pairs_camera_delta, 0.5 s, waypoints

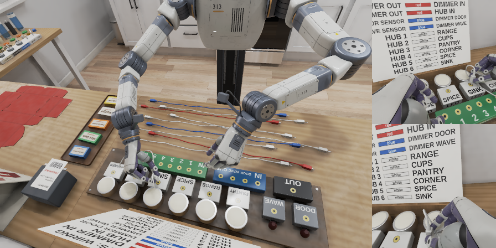R -106 176 672, 71 65 27, -44 71 -55, 2, tips 15 35 124, 16 59 125, 7 45 63, -10 43 56, -22 41 51. L 71 109 641, -46 45 77, 27 -75 60, 14, tips 15 -27 124, 16 -67 126, 7 -43 74, -10 -40 66, -21 -39 60. Base. Camera 1485, -12 -65 -75

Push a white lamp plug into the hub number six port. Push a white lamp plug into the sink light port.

R: position x=+1 y=+6 z=+7 rotation rx=+0.1 ry=-0.1 rz=+0.1 grip=-2 thumb thumb_x=+1 thumb_y=+8 thumb_z=-2 index index_x=+1 index_y=-7 index_z=-2 middle middle_x=+0 middle_y=+0 middle_z=+0 ring ring_x=+0 ring_y=+0 ring_z=+0 little little_x=+0 little_y=+0 little_z=+0 | L: position x=+1 y=+0 z=+0 grip=-1 thumb thumb_x=+0 thumb_y=+0 thumb_z=+1 index index_x=+0 index_y=+0 index_z=+0 middle middle_x=+0 middle_y=+0 middle_z=+0 ring ring_x=+0 ring_y=+0 ring_z=+0 little little_x=+0 little_y=+0 little_z=+0
